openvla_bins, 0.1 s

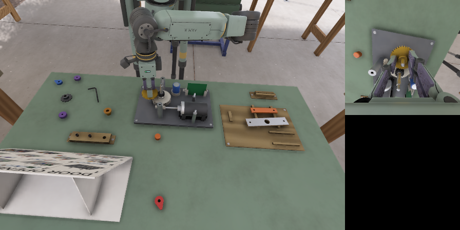R -89 -99 672, -4 60 80, -13 -80 59, 31. Base. Camera 1411, 4 -60 -80

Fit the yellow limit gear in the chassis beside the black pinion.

128 125 124 128 128 128 65 128 128 128
